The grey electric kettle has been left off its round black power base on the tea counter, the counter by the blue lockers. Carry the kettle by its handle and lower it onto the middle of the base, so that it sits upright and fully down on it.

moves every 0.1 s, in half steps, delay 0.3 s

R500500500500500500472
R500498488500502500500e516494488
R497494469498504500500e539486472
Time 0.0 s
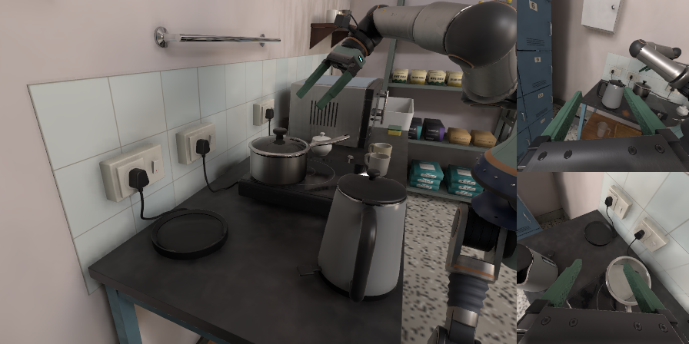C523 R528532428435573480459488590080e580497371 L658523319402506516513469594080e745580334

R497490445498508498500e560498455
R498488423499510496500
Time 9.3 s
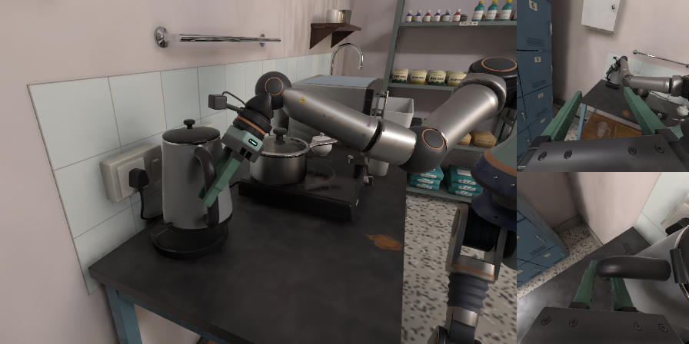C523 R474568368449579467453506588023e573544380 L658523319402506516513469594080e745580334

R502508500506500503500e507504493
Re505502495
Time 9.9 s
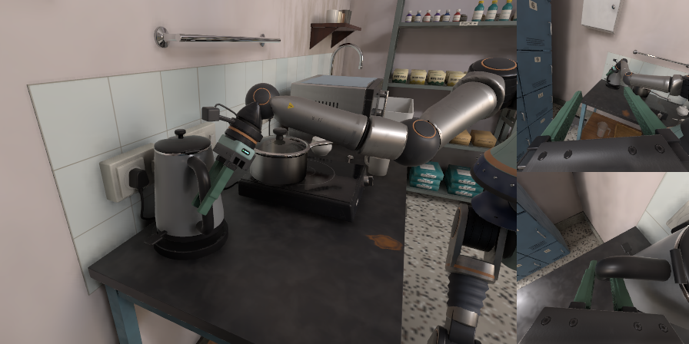C523 R472574370451579464448507585023e570541381 L658523319402506516513469594080e745580334

R502498502507500505500
R502504502e505504493
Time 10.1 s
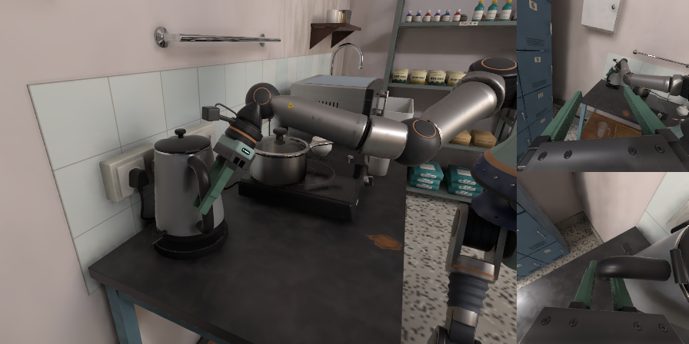C523 R472573370451579464448506585023e570541381 L658523319402506516513469594080e745580334

R502510500505500505500e506500489
R502514498e504500490
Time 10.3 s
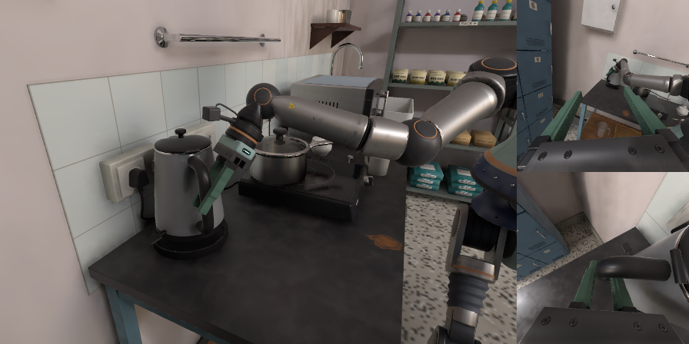C523 R472573370450579464448506585023e571542381 L658523319402506516513469594080e745580334

R502516500e503500492
R502514502e501500492
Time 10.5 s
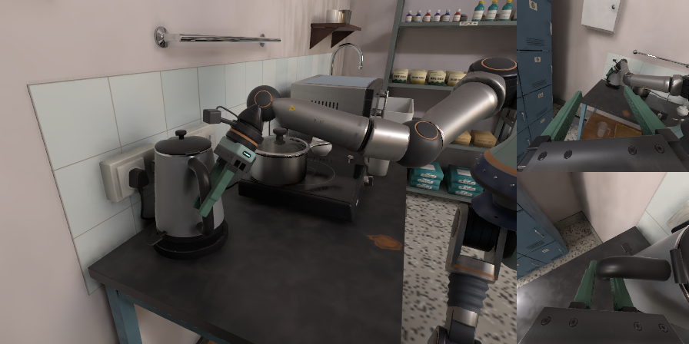C523 R472575370450579465448505585023e571542381 L658523319402506516513469594080e745580334

R502510500e501498492
R502504500e501496492
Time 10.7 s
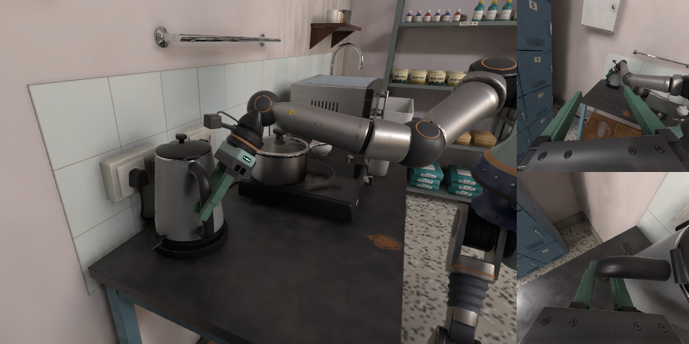C523 R472577369450579465448505585023e571542380 L658523319402506516513469594080e745580334

R504502501e499496494
Re499500494
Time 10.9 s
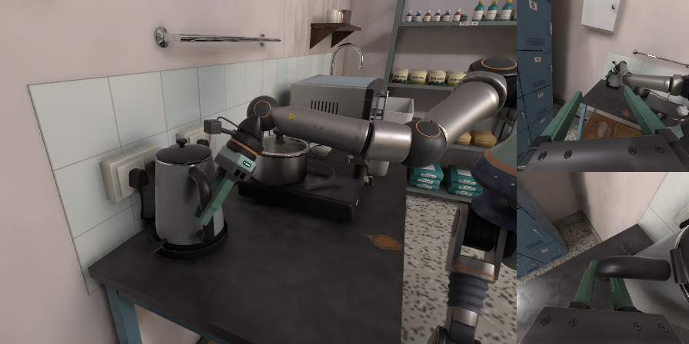C523 R472579369450579465448505585023e572542380 L658523319402506516513469594080e745580334

R502500502
hold
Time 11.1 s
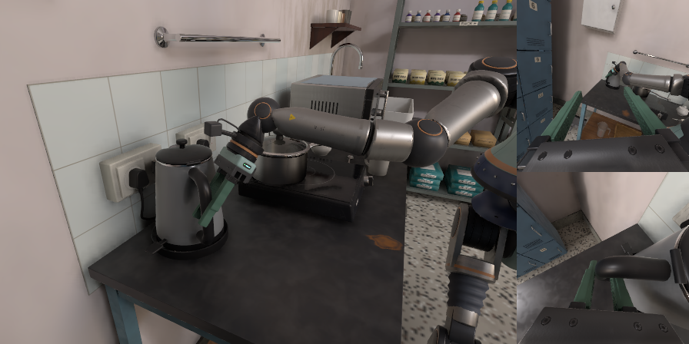C523 R472580369449579465448504585023e572541379 L658523319402506516513469594080e745580334

hold
R500504502498500500529
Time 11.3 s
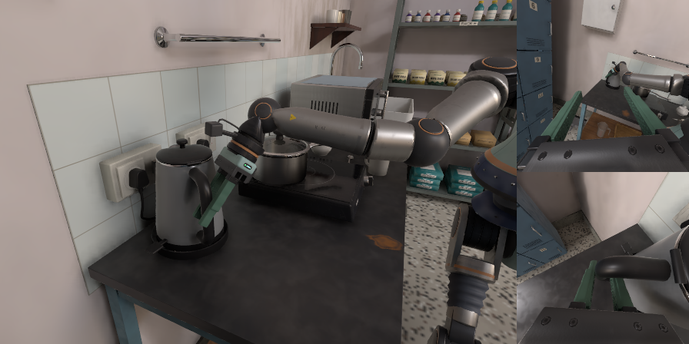C523 R472580369449579465448504585023e572541378 L658523319402506516513469594080e745580334

R502502502
R504500503
R506494501
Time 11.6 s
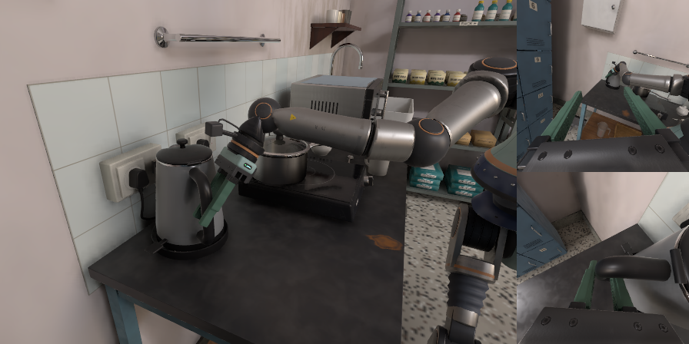C523 R472580369449579466448504585023e572541378 L658523319402506516514469594080e745580334

R511484506
R518472511
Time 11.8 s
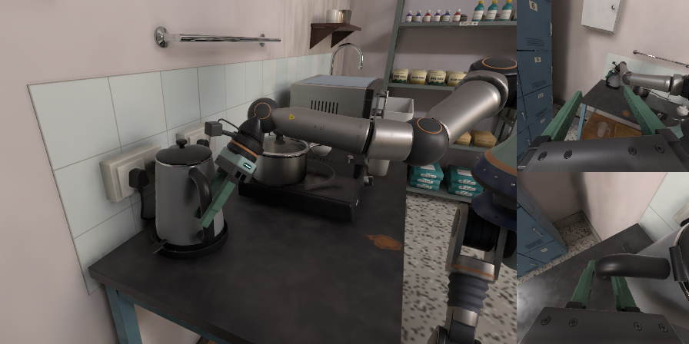C523 R472580370449579464448505585033e572541379 L658523319402506516514469594080e745580334

R528456517
R535442524
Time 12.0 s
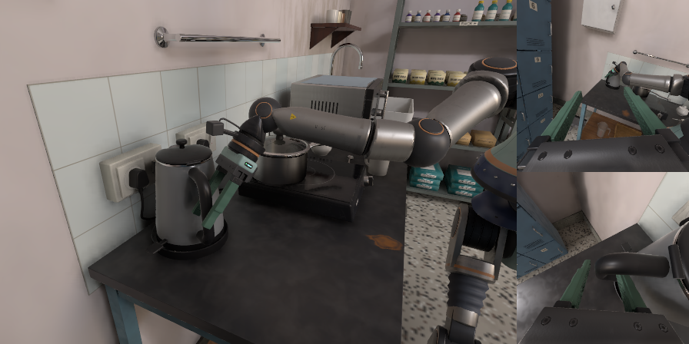C523 R473579370449579465448504585051e572541378 L658523319402506516513469594080e745580334

R544430529
R548422532500500498518
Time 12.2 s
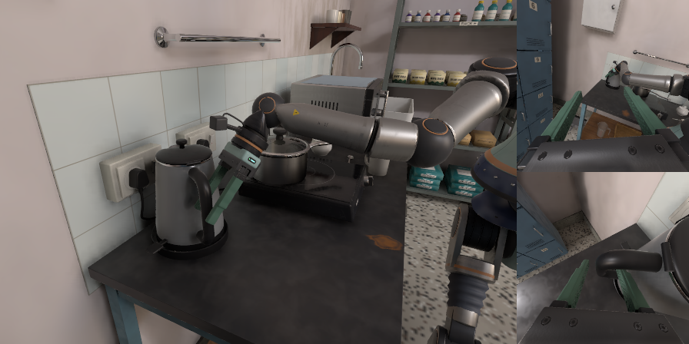C523 R475577371449579465448504585052e574540377 L658523319402506516513469594080e745580334

R546422532
R542428529
